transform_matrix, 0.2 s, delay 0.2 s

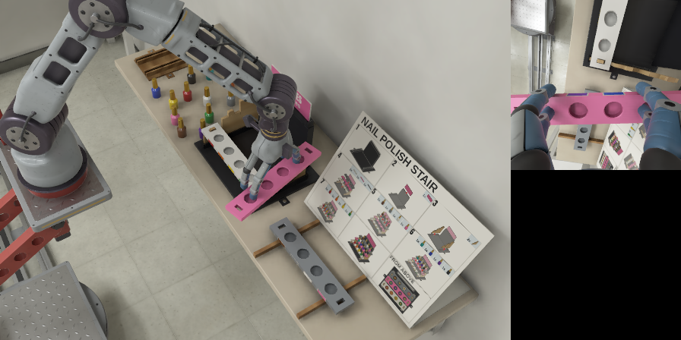R 686 -363 174, -1 5 -100, 97 23 0, 117, tips 19 -67 147, 18 67 146, -18 73 144, -18 -74 144. Base. Camera 186 -1072 1215, 35 54 -77, 84 -54 1
matrix: -0.230 0.973 -0.007 0.686 0.972 0.230 0.051 -0.363 0.051 0.005 -0.999 0.174; gripper: 0.117; thumb: 0.019 -0.067 0.147; index: 0.018 0.067 0.146; middle: -0.018 0.073 0.144; ring: -0.018 -0.074 0.144
base: 0.000 0.000 0.000

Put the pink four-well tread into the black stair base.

matrix: -0.518 0.855 -0.023 0.697 0.854 0.519 0.045 -0.322 0.051 0.003 -0.999 0.190; gripper: 0.118; index: 0.018 0.066 0.146; middle: -0.018 0.023 0.148; ring: -0.018 -0.024 0.148
